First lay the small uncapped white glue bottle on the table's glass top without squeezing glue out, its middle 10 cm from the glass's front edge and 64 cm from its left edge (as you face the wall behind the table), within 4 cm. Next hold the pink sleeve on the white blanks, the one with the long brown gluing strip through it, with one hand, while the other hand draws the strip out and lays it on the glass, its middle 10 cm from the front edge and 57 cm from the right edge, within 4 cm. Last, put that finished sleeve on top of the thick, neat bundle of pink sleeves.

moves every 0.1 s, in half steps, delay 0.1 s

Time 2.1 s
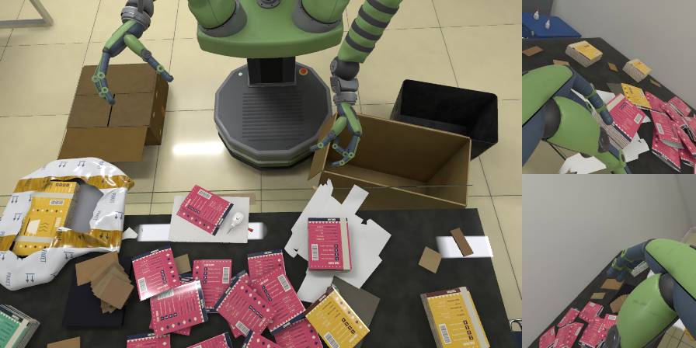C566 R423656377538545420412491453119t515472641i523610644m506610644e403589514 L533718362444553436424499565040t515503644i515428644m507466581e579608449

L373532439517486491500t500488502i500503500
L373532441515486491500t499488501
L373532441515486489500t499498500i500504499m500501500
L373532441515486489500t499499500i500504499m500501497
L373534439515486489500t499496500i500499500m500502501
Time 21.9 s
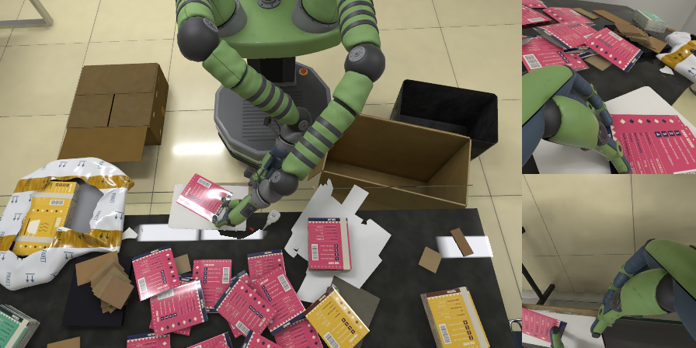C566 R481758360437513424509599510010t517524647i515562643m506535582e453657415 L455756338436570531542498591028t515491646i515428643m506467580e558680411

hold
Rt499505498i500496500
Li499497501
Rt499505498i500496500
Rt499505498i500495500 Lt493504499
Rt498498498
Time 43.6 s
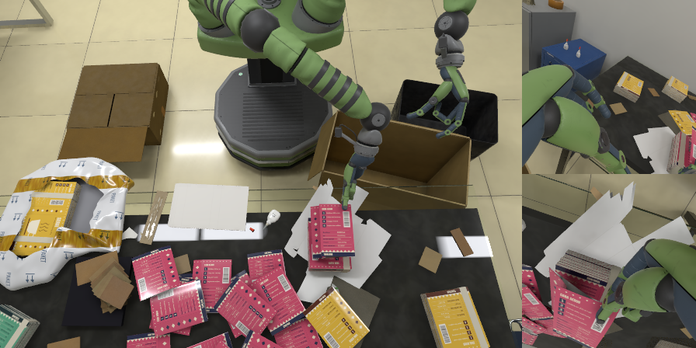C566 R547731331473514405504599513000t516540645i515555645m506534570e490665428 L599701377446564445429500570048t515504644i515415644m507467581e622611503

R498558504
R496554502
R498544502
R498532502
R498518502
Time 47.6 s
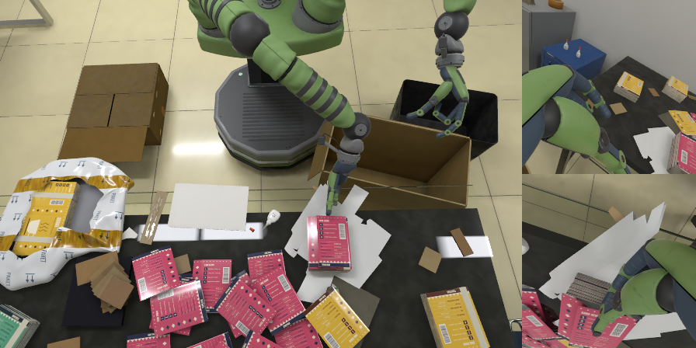C566 R538742332473514405504599513006t516525647i515558644m507533580e484664424 L599701377446564445429500570048t515504644i515415644m507467581e622611503

R475454578t499485500i500513500
R454442580t499485499i500512500m500501501
R435434577t498489499
R421430572e437392519
R417428568
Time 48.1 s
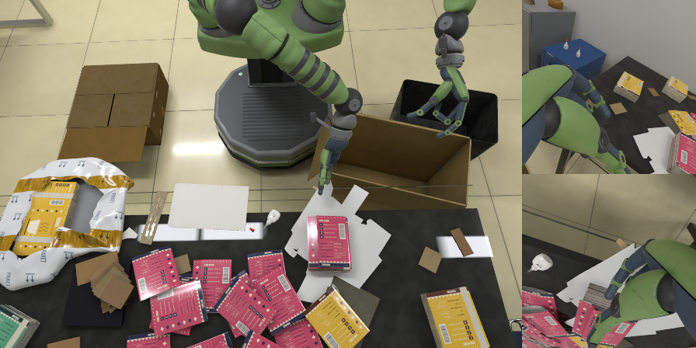C566 R531732347474514405504599513027t517511646i515572644m507533581e477648425 L599701377446564445429500570048t515504644i515415644m507467581e622611503

R418430564
R424436560m500501500
R437448549
R453460537
R471476522
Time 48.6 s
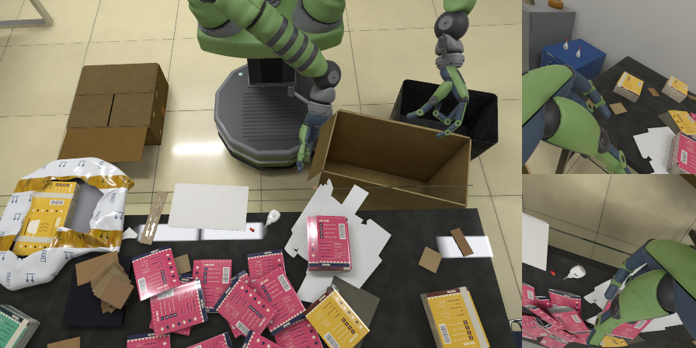C566 R516719359474514405504599513028t516510646i515573644m506533581e463628431 L599701377446564445429500570048t515504644i515415644m507467581e622611503

R485486513
hold
hold
hold
hold
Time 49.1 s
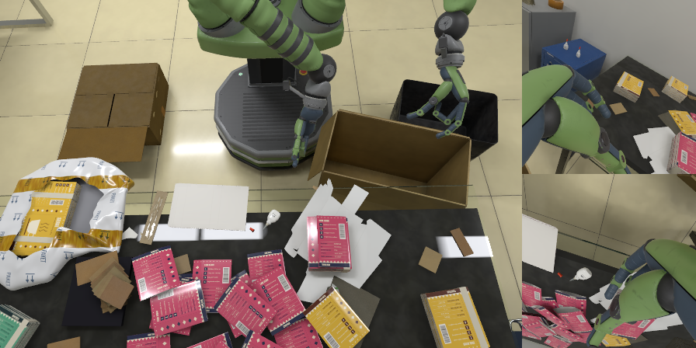C566 R513717361473514405504599513029t516510646i515573644m506533581e460625432 L599701377446564445429500570048t515504644i515415644m507467581e622611503

hold
hold
hold
hold
hold
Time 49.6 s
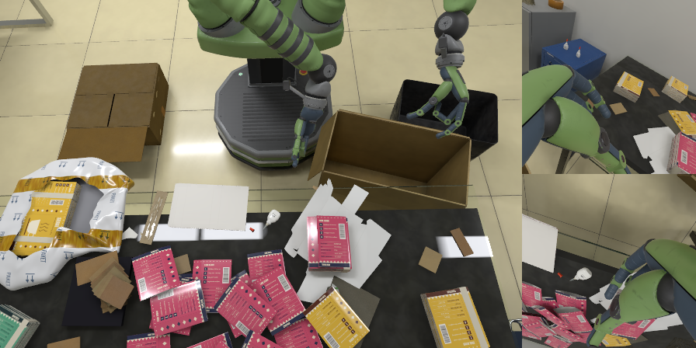C566 R513717361473514405504599513029t516510646i515573644m506533581e460625432 L599701377446564445429500570048t515504644i515415644m507467581e622611503

done
